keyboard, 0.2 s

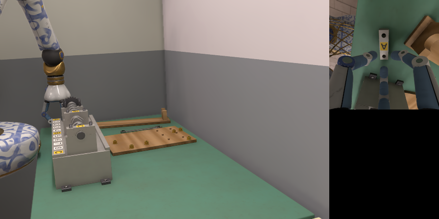R -399 310 1210, 0 100 0, 99 0 15, 32, tips 0 -24 147, 21 12 147, -21 12 146. Base. Camera 353, -1 22 98, 100 4 0

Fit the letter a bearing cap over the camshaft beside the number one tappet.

> f8 x1
